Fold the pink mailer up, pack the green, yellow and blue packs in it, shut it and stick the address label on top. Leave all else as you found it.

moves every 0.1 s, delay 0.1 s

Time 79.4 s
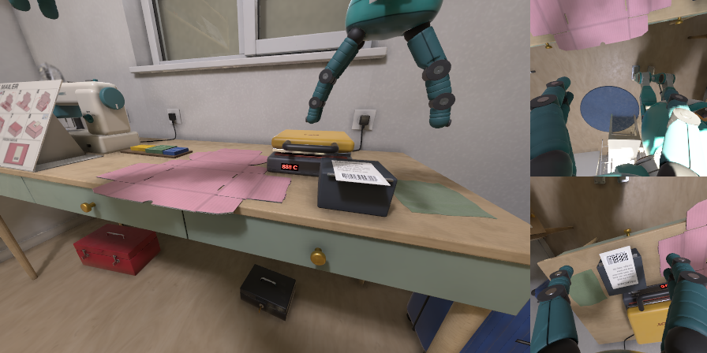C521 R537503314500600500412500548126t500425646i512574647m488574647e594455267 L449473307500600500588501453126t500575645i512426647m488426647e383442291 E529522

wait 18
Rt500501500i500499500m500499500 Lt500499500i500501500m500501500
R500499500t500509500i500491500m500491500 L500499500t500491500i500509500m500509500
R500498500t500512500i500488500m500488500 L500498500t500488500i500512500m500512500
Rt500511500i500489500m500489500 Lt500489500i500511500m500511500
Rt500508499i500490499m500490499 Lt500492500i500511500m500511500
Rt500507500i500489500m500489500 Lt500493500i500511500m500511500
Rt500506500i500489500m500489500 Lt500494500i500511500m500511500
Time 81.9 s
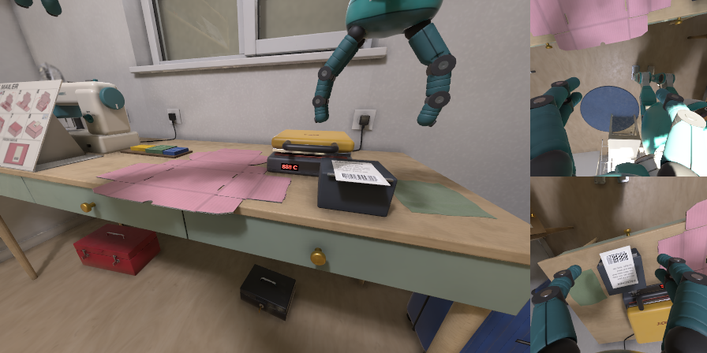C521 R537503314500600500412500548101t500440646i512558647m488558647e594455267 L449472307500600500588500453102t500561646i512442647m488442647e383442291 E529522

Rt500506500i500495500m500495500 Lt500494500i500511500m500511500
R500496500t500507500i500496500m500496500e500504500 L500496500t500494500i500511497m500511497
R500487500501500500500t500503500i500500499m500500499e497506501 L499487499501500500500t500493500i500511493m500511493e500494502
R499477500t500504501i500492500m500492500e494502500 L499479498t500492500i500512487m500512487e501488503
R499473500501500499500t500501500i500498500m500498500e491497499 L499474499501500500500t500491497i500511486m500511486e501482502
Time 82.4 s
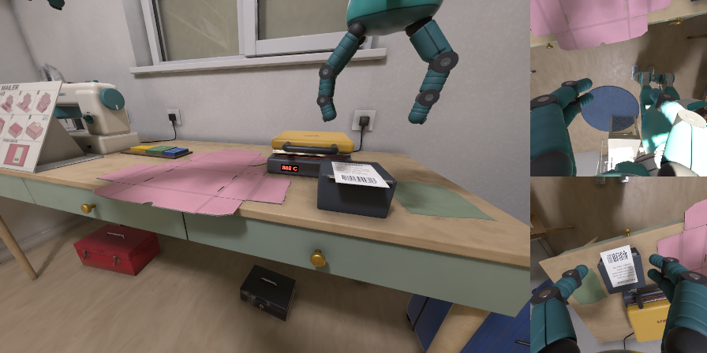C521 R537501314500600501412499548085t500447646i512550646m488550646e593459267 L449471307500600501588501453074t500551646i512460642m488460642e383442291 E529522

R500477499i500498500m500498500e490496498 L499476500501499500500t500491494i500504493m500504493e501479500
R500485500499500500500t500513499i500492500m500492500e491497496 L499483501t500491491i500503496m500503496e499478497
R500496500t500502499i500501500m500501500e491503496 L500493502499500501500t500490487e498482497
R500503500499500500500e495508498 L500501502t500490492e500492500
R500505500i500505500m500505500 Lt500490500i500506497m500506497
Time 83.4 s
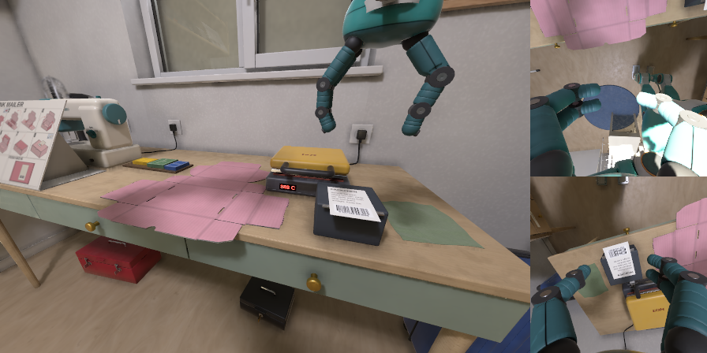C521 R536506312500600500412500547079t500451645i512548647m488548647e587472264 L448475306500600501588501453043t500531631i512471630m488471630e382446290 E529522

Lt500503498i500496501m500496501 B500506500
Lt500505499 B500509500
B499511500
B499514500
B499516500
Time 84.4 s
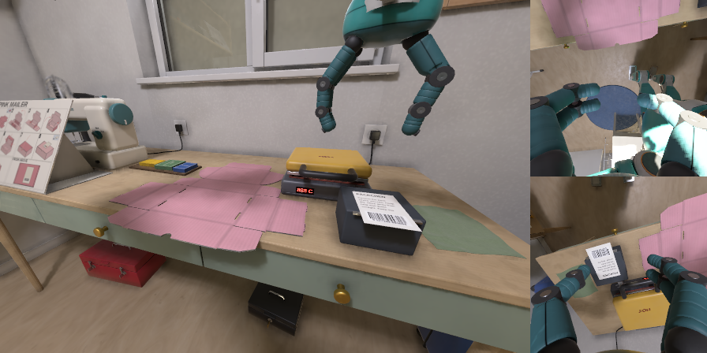C521 R536506312500600500412500547079t500451645i512548647m488548647e586472264 L448475306500600501588501453046t500532630i512469631m488469631e381446290 E529522

B499530500
B499531500
B499533500
B499534500
B499536500
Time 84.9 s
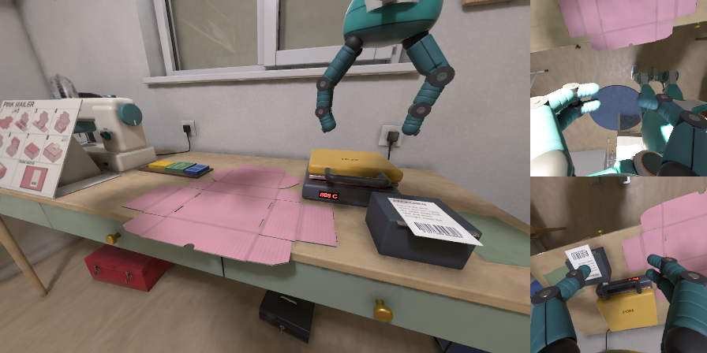C521 R536506312500600500412500547079t500451645i512548647m488548647e585472265 L448475306500600501588501453046t500532630i512469631m488469631e380446290 E529522

L500500500 B498537500
B498538500
B499539501
B499540501
B499540500
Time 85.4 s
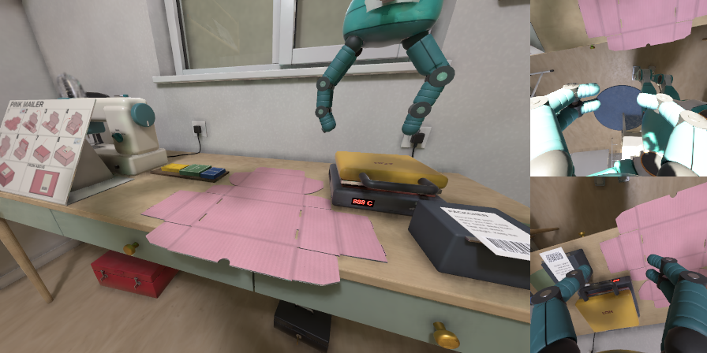C521 R536506312500600500412500547079t500451645i512548647m488548647e585472265 L448475306500600501588501453046t500532630i512469631m488469631e380445291 E529522

B499540500
B498539500
B498539500
B499539500
B499539500
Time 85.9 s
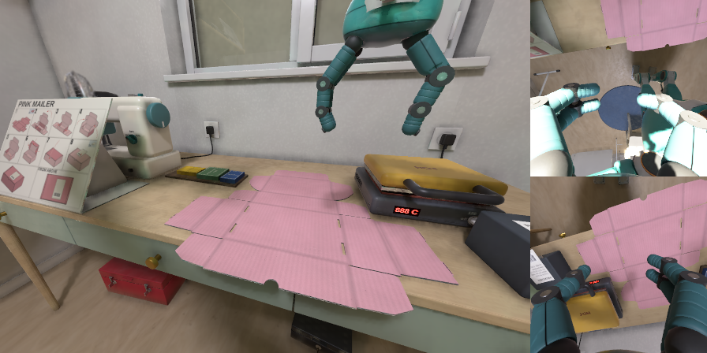C521 R536506312500600500412500547079t500451645i512548647m488548647e585472265 L448475306500600501588501453046t500532630i512469631m488469631e380445291 E529522

B499538500
B499537500
B499536500
B498535500
B498533500
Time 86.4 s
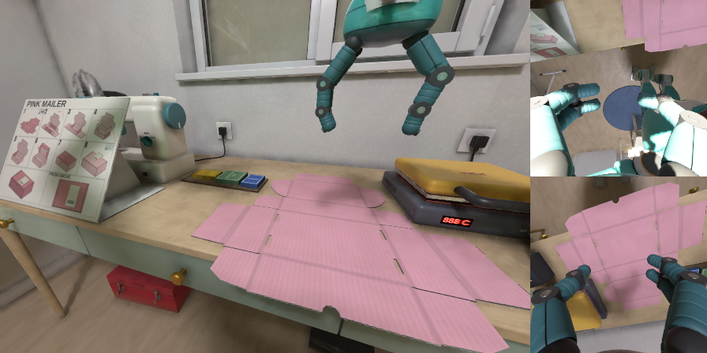C521 R536506312500600500412500547079t500451645i512548647m488548647e586472265 L448475306500600501588501453046t500532630i512469631m488469631e381445290 E529522

B499532500
B499530500
B499528500
B499525500
B499523500
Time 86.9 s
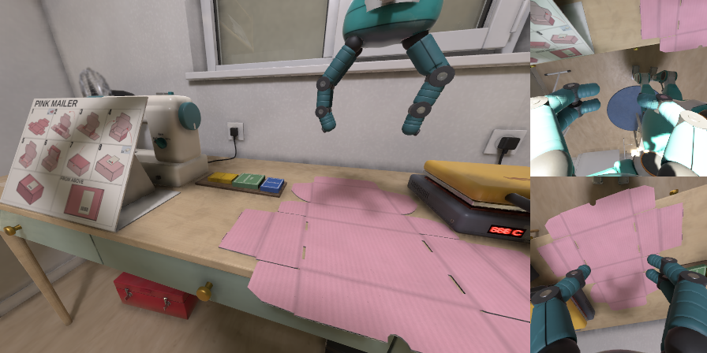C521 R536506312500600500412500547079t500451645i512548647m488548647e586472264 L448475306500600501588500453046t500532630i512469631m488469631e381445290 E529522

B500521500
B500519500
B499517500
B499514500
B500511500
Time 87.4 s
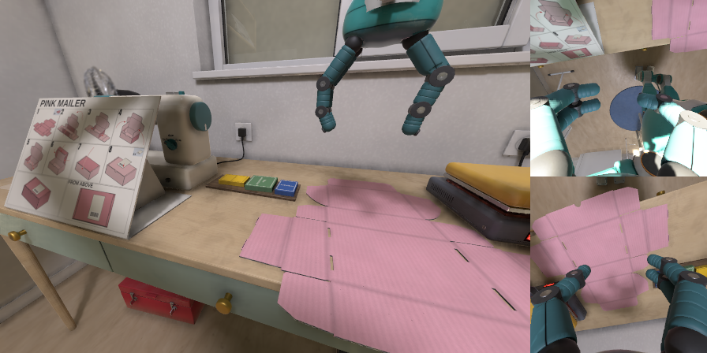C521 R536506312500600500412500547079t500451645i512548647m488548647e587472264 L448475306500600501588500453046t500532630i512469631m488469631e382445290 E529522

B500508500
B500505500
B500503500
hold
hold
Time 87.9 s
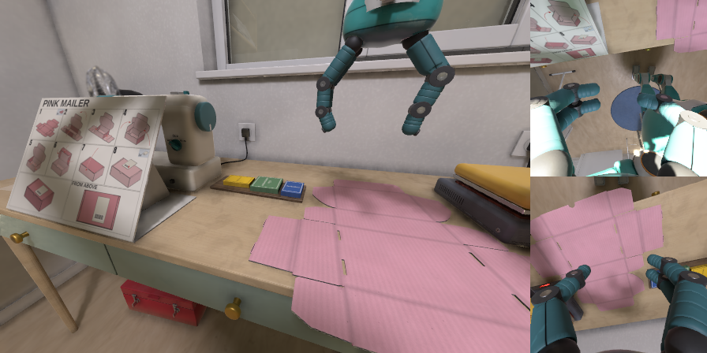C521 R536506312500600500412500547079t500451645i512548647m488548647e587472264 L448475306500600501588501453046t500532630i512469631m488469631e382445290 E529522

hold
E489504
E464512
E432523
E409532
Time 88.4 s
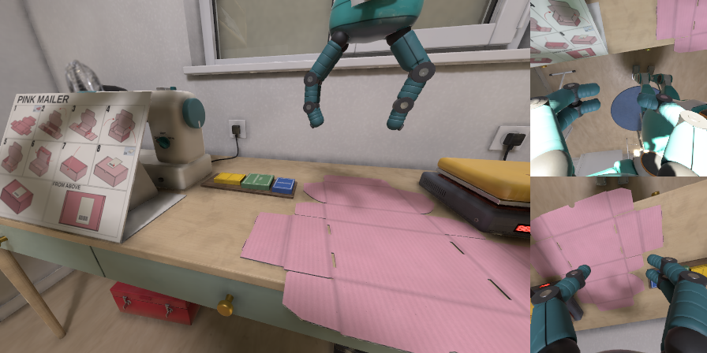C523 R525505316500600500407500536079t500451645i512548647m488548647e582471274 L439474298500600501593501464046t500532630i512469631m488469631e375444274 E522524

E404534
E422527
hold
hold
hold
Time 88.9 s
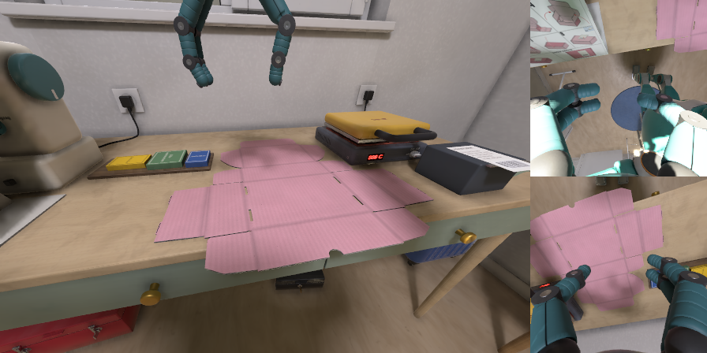C531 R492502318500600500400500500079t500451645i512548647m488548647e560468300 L418471271499600500600501500046t500532630i512469631m488469631e367442225 E501531

hold
hold
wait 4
L500501501500499499500
L500502503500499498500
L499503504500498497500
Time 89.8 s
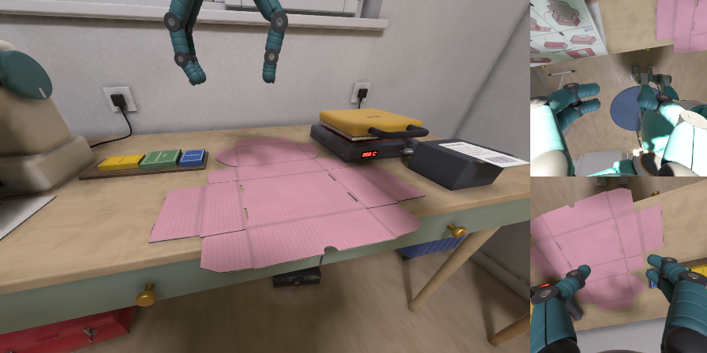C531 R491502318500600500400500499079t500451645i512548647m488548647e559468300 L417472271501600500600499502046t500532630i512469631m488469631e367442224 E500531

L499503504500497496500
L499504505500497495500
L500505507500497495500e497509501
L500506509500496494500e497511503
L500506510500496493500e497511502
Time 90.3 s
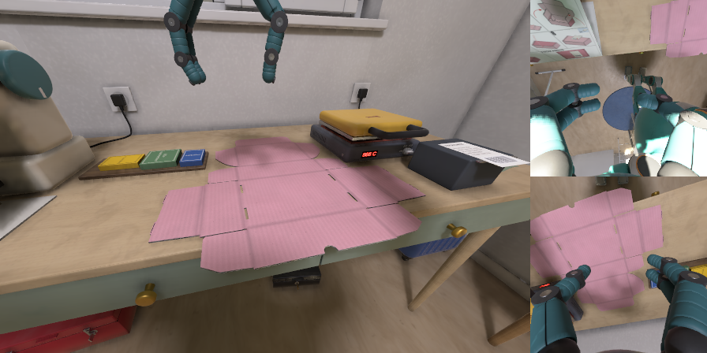C531 R491502318500600500400500499079t500451645i512548647m488548647e559468300 L417474274510599501599490508046t500532630i512469631m488469631e365446224 E500531

L501508510499496492500e497512502
L501509512499495491500e497514503
L502510514499495491500e497515505
L503511515499496491500e497515505
L505512516499496490500e498518508
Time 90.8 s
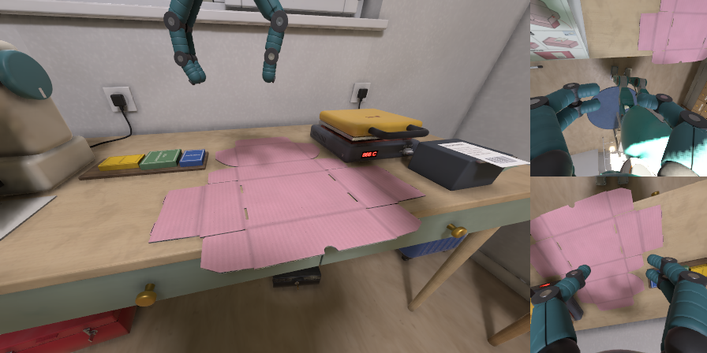C531 R491502318500600501400500499079t500451645i512548647m488548647e559468300 L419479281526597500595474516046t500532630i512469631m488469631e364453226 E500531

L506513518499495489500e499518509
L508514519498495489500e499519510
L510515520498496490500e500518514
Re499500500 L512516521497496490500e502519516
L515516522497497490500e503519518
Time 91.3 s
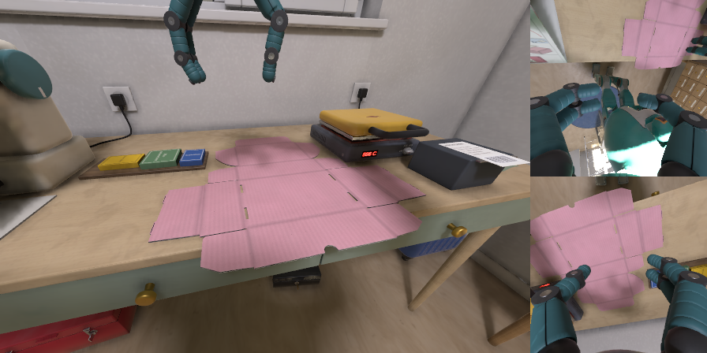C531 R491502318500600501400500499079t500451645i512548647m488548647e559468300 L425487291545590498587457525046t500532630i512469631m488469631e364463233 E500531

L518518523497497490500
L521518523497498491500
L523519522496498492500e507514522
L526519522496499493500e508510522
L529519522496499494500e511509526
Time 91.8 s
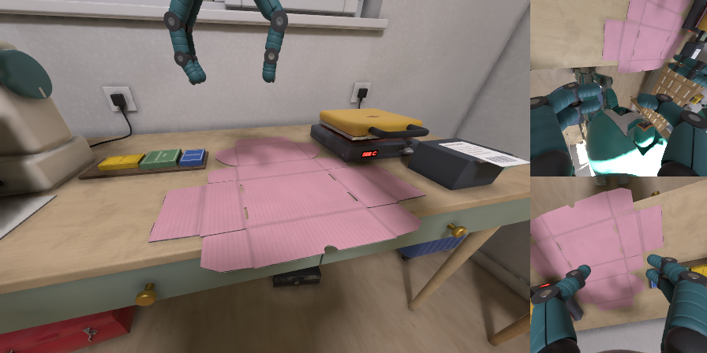C531 R491502318500600500400500499079t500451645i512548647m488548647e559468300 L437496303558581493578446531046t500532630i512469631m488469631e367471245 E500531

L531519521496500495500e513508527
L532521519496500497500e514506527
L533520518497501498500e515502527
L534520516497501499500e516500527
L534519515498501501500e518497527
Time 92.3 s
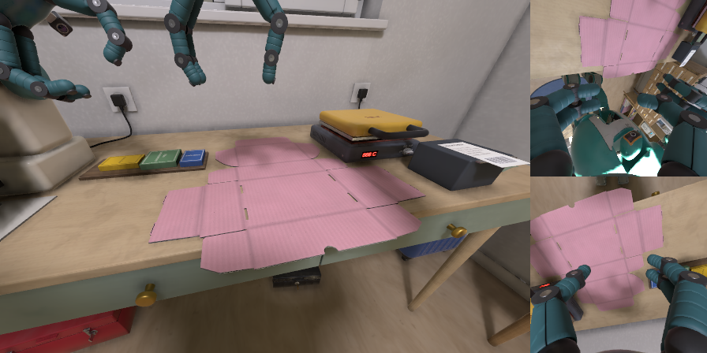C531 R491502318500600500400500499079t500451645i512548647m488548647e559468300 L455507313562577486576445534046t500532630i512469631m488469631e376474261 E500531

L532520513498501502500e519494527
L530520512498502504500e520492526
L528520511499502505500e521490525
L526518511501501506500e521487523
L522519510501501507500e521486521
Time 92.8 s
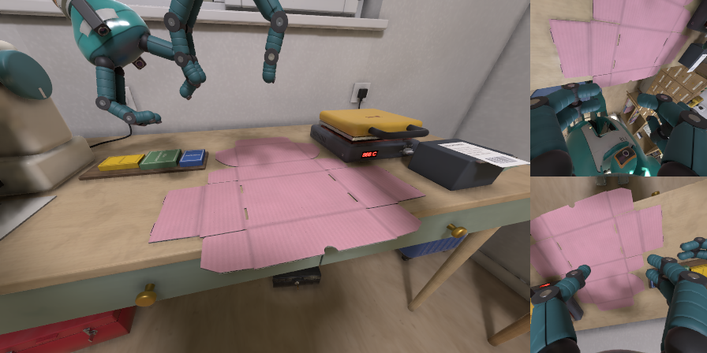C531 R491502318500600500400500499079t500451645i512548647m488548647e559468300 L471518320555581482581452532046t500532630i512469631m488469631e387469275 E500531

L519518509501502508500e522484520
L515516510502501508500e522482518
L512515510503501509500e521482515
L508513511504501509500e520481513
L505512512505501509500e520481512
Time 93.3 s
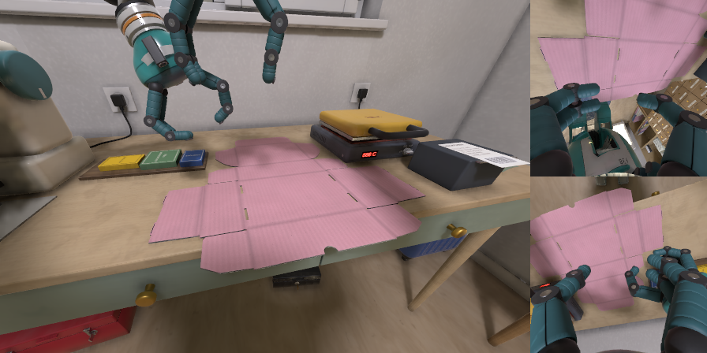C531 R491502318500600500400500499079t500451645i512548647m488548647e559468300 L478527325541590484589464528046t500532630i512469631m488469631e399460285 E500531

L501511512505500509500e518481510
L499508513505500509500e518480508
L497506513505500509500e516483506
L496503513506500508500e516481505
L494503513506500507500e514483504
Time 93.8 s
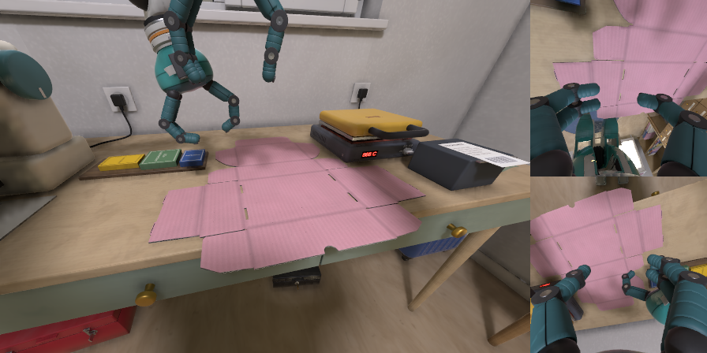C531 R491502318500600500400500499079t500451645i512548647m488548647e559468300 L477532332526596492594477525046t500532630i512469631m488469631e408450290 E500531

L494501513505500507500e513485503
L493500511504500507500e511488502
L494499510504500506500e510488501
L494498509504500504500e508490501
L495499508503500503500e506492500
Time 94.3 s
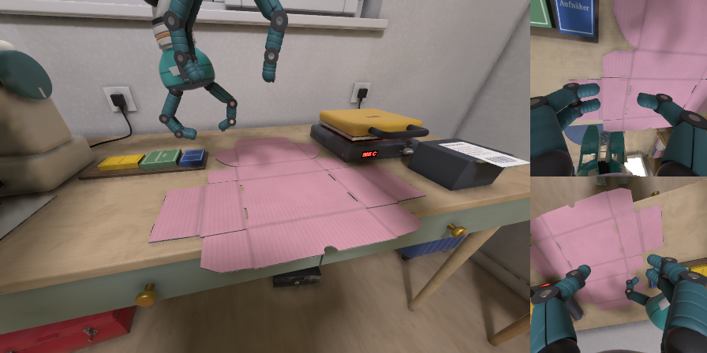C531 R491502318500600500400500499079t500451645i512548647m488548647e559468300 L473532339515599500596485523046t500532630i512469631m488469631e414444291 E500531

L496499506502500503500e505494500
L498499504502500502500e504495500
L498500502
L499499501
hold
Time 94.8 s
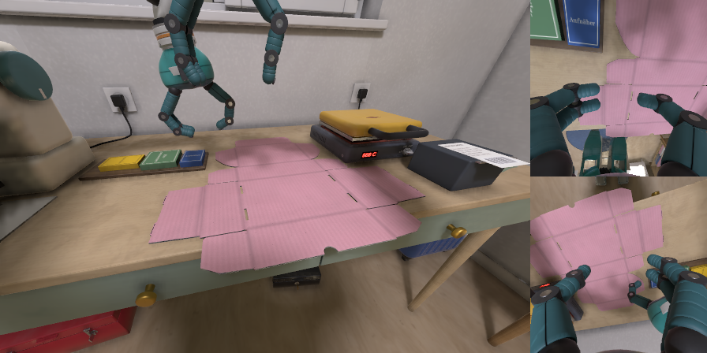C531 R491502318500600500400500499079t500451645i512548647m488548647e559468300 L472532341512599503596487523046t500532630i512469631m488469631e415442291 E500531

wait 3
R500500501501500500500
R500500503503500501500
R500500505505500502500
R501500507507499503500e507505500
R501499509510499504500e508507500
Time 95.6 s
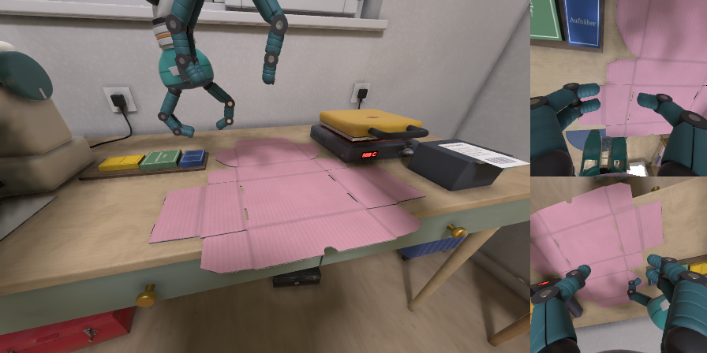C531 R491502320498600506400498499079t500451645i512548647m488548647e561469300 L472532341512599503596487523046t500532630i512469631m488469631e415442291 E500531

R501498511511499505500e510507500 L500500500500500501500
R500497513513500505500e511506499
R501497515515501506500e513508499
R502498518516502508500
R503500522517504509500
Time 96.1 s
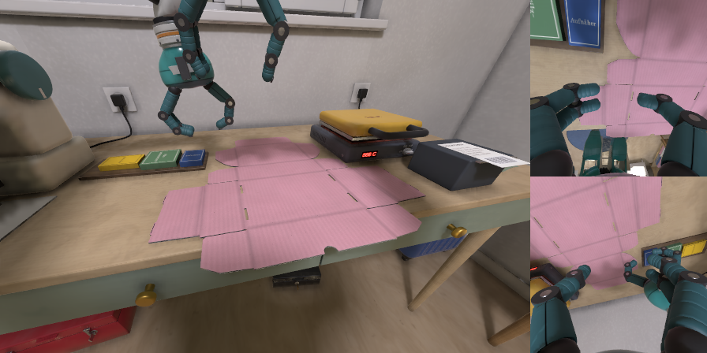C531 R491500328488595529401488498079t500451645i512548647m488548647e568473300 L472532341512599503597488523046t500532630i512469631m488469631e416442291 E500531

R503498524518505510500
R504497524519504511500
R504495522520503513500
R504491521522502514500
R502485523523500516500e526513491
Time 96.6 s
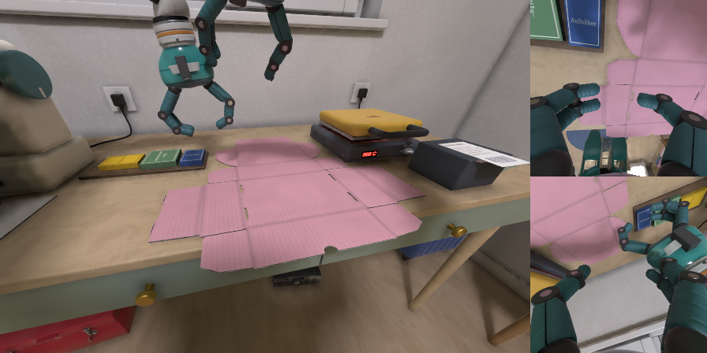C531 R492498341473574561405468497079t500451645i512548647m488548647e580479297 L472531341512599503597488523046t500532630i512469631m488469631e416442291 E500531

R500479526522498517500e525513490
R501475527522496517500e523515489
R503473526522495516500e522516488
R506471522523493513500e522515487
R508471516524492511500e522515486
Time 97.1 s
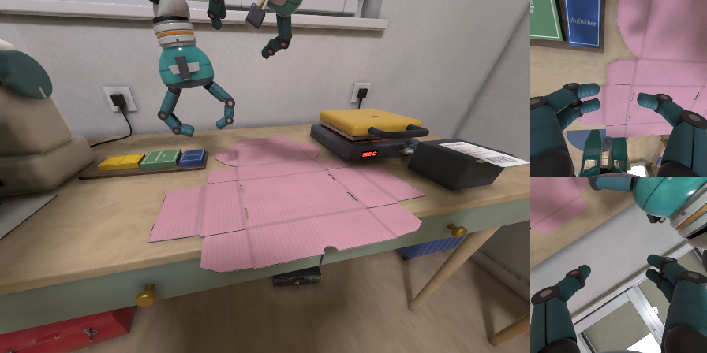C531 R493484355452533581420446474079t500451645i512548647m488548647e592487291 L472531341512599503597488523046t500532630i512469631m488469631e416442291 E500531

R509474509525490508500e522515485
R510477502525489505500e522515484
R510481494525488502500e521514482
R509488486525486499500e521513481
R508496480524485495500e520512481
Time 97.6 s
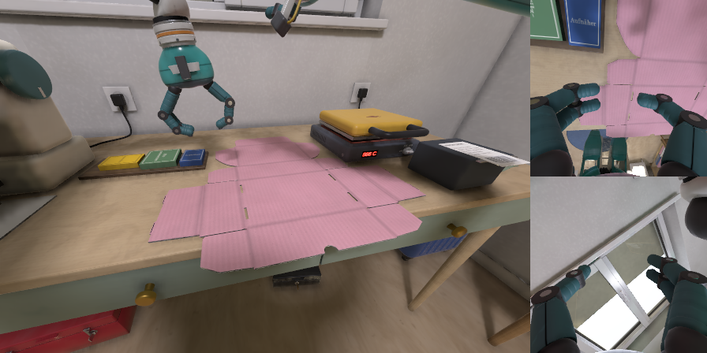C531 R497471356434491574434460436079t500451645i512548647m488548647e604493283 L472531341512599503597488523046t500532630i512469631m488469631e416442291 E500531

R506507476522484491500e519512481
R505514471521483488500e518510481
R506524468519483485500
R506534466517483482500
R502540467517481479500e512503487
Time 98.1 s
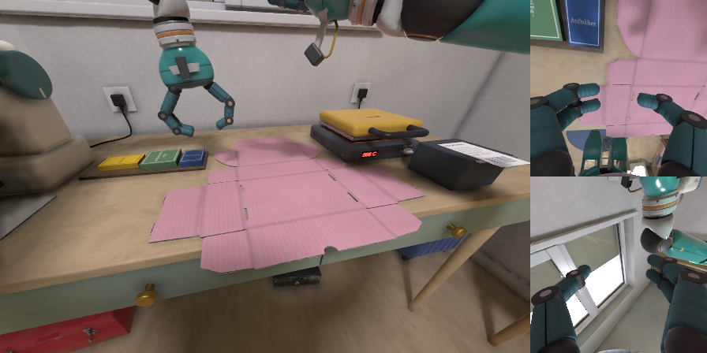C531 R501478341412484545454502411079t500451645i512548647m488548647e615497273 L472532341512599503597488523046t500532630i512469631m488469631e416442291 E500531

R492544470521479474500e502499499
R481545477528477469500e490489516
R477545483533474467500e482479526
R484546488534473467500e480474528
R496546493532473467500e480472526
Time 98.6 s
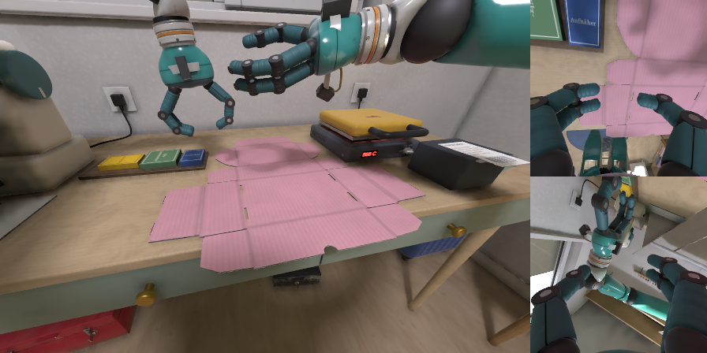C531 R494503327403522506508558419079t500451645i512548647m488548647e609491280 L472531341512599503597488523046t500532630i512469631m488469631e416442291 E500531

R508545499528474468500e481472524
R517539505525474469500
R525534509522475469500
R530526514520478470500
R534519517517480472500
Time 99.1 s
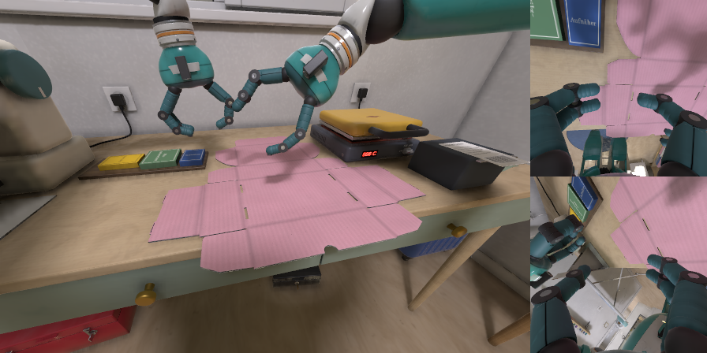C531 R502525328433574489573562473079t500451645i512548647m488548647e600477290 L472531341512599503597488523046t500532630i512469631m488469631e416442291 E500531

R536513518514481474500e484474511
R536507518511484475500
R534501518509486477500
R531498516507488480500
R528494515506491482500
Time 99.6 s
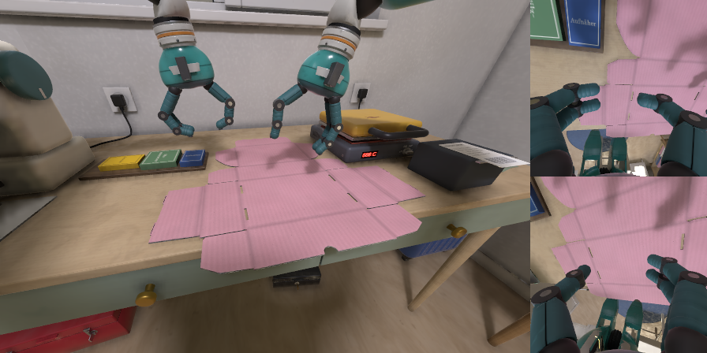C531 R522531338476597494596525511079t500451645i512548647m488548647e593466294 L472532341512599503597488523046t500532630i512469631m488469631e416442291 E500531

R525493513505493485500
R520493510503494488500
R514495507502496491500
R508497505501498494500
R504498503
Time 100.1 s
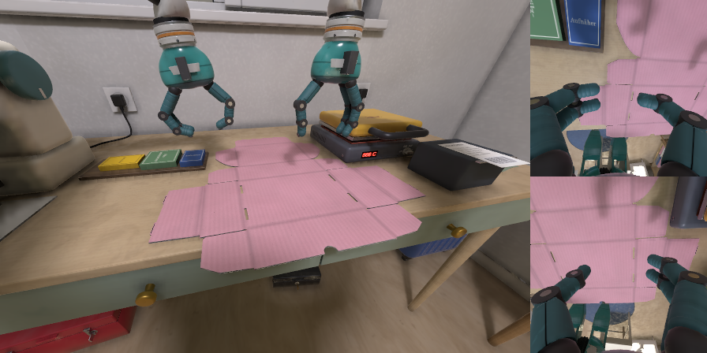C531 R533528344499600500597501523079t500451645i512548647m488548647e589461295 L472532341512599503597488523046t500532630i512469631m488469631e416442291 E500531

hold
hold
hold
R499518500500499500500 L501517499
R499536500 L502535498
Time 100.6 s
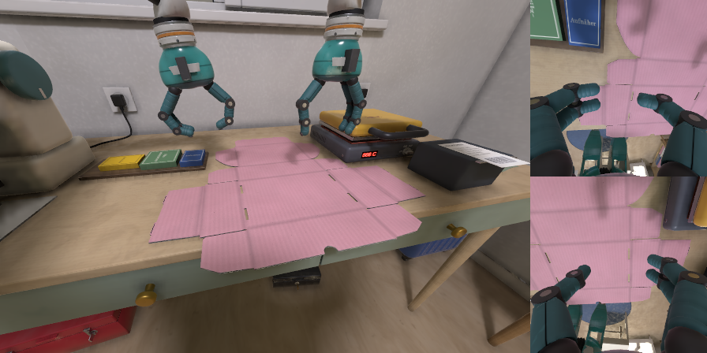C531 R534530345500600500597500524079t500451645i512548647m488548647e589462296 L472534341512599503597488523046t500532630i512469631m488469631e416443291 E500531

R500544501 L502543498500501500500
R500540502501500500500 L502539499
R500533500 L501535498
R500524500 L501529498
R499515500 L500520500
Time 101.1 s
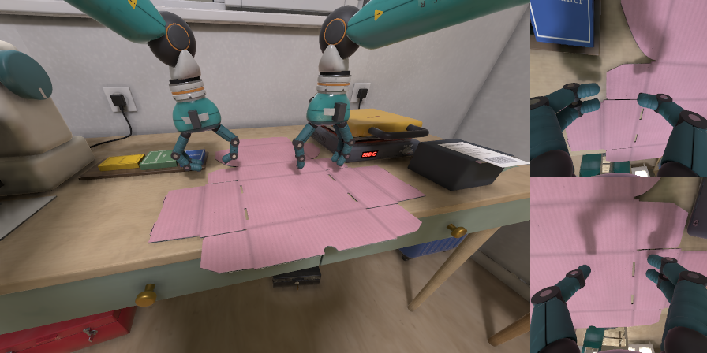C531 R534550345500600500597500524079t500451645i512548647m488548647e587473296 L473554339512599502597488522046t500532630i512469631m488469631e419455295 E500531

R500511500 L500513500
R500509500 L500509500
R500508500 L500507500
R500505500 L500504500
hold
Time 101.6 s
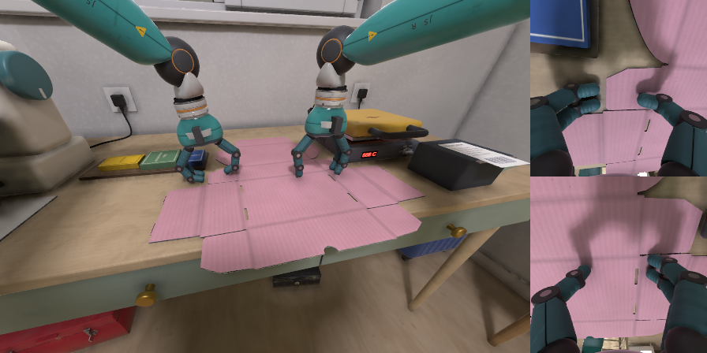C531 R534554345500600501597499524079t500451645i512548646m488548646e586475296 L473559339512599503597488522046t500532630i512469631m488469631e420458295 E500531

hold
R501508499 L500502501
R501512499 L500504501
R501513499
Rt500499501 Lm500500501
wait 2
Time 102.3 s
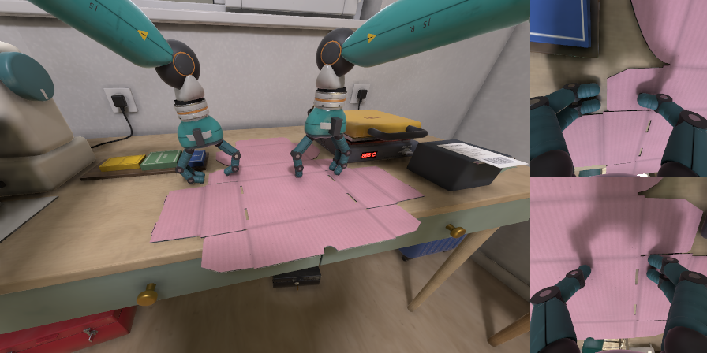C531 R534554345500600501597500524080t500452645i512548646m488548646e586475296 L473559340512599503597488522046t500532630i512469630m488470630e420459296 E500531

L503503501i500499501
Ri500500501 L505503501m500499502e504498501
Rm500499501 L506503502
Rt500498500 L507502502500501499500i500500502
L508503502
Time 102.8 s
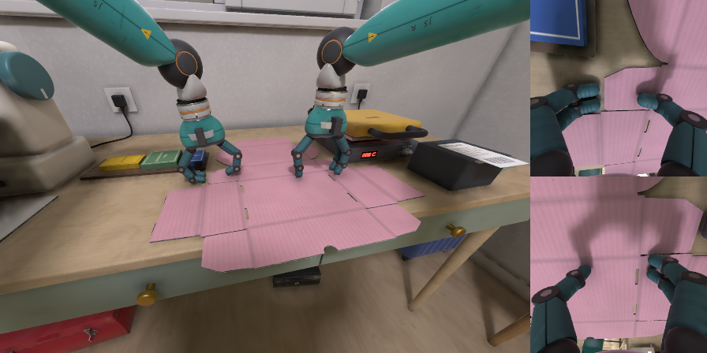C531 R534554345500600501597500524080t500452646i512548646m488548646e586475297 L474559340511599503597488522047t500532630i512469630m488469630e422458296 E500531

L508503502
Rm500499502 L508503503
Rt500498501 L509502503m500500502
L508499502
L507495502m500503501
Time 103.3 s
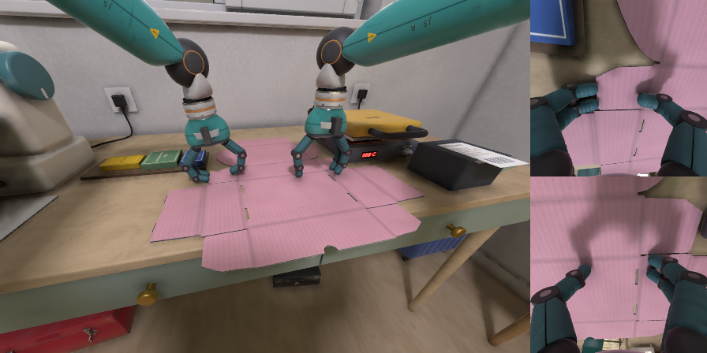C531 R534554345500600501597499524080t500452645i512548647m488548647e586475297 L476559340511599503597489521050t500532630i512466632m488465631e424458297 E500531

L506490502i500505500m500505500
Rm500499501 L507485502i500506499m500506499
L510481503i500507498m500507498
Rt500497500 L513480504i500508497m500508498
Ri500499500 L518480504i500509497m500509497
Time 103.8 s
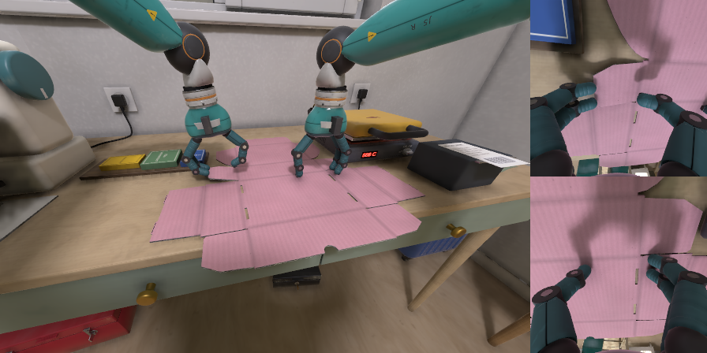C531 R534554345500600501597500524079t500452646i512548647m488548647e586475296 L478552341511599503597488521051t500532630i512464633m488464633e424454296 E500531

L520482505i500510497m500510497
L517490504i500510497m500510498
Rt500497500
Rt500497500 Li500506499m500507500
hold
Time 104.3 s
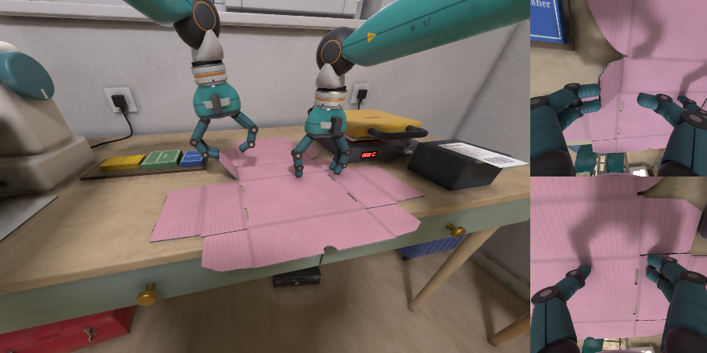C531 R534554346500600501597499524080t500451645i512548647m488548647e586475297 L483545342511599503597489521044t500532630i512472629m488472628e426451297 E500531

Li500502501m500503502
Rm500499500 Li500501502m500501503
L497507499500500498500i500499502m500500503
Rt500497501 L487511497i500499503m500499504
Ri500501500m500500501 L483516497i500498502m500499503
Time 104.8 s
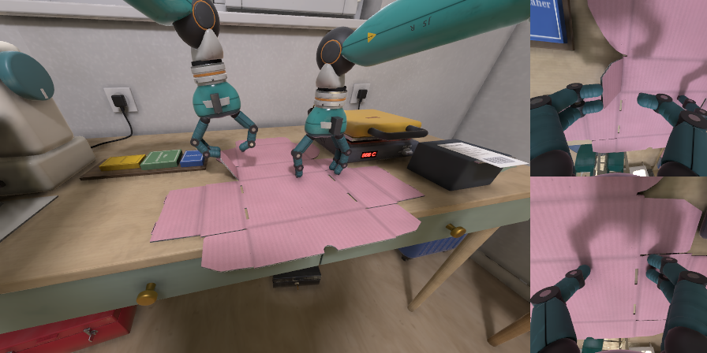C531 R534554345500600501597499524080t500451645i512547646m488548646e586475297 L481545341512599503597488521043t500532630i512473629m488472629e423452296 E500531

L485517498m500499502
L488518499i500498500
L491519500500500501500i500498500m500498499
L495519501i500498500e504507502
Rt500497500 L500518501
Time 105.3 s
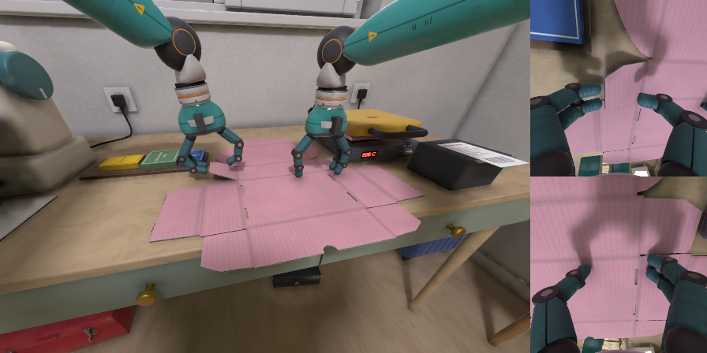C531 R534554345500600501597500524080t500451646i512548646m488548646e586475296 L474554340512599503597487521045t500532630i512470631m488470632e421456296 E500531

Ri500501501 L505513502
L510506504
L514500504
Rm500501501 L515498504500500499500
L512490504501500496500
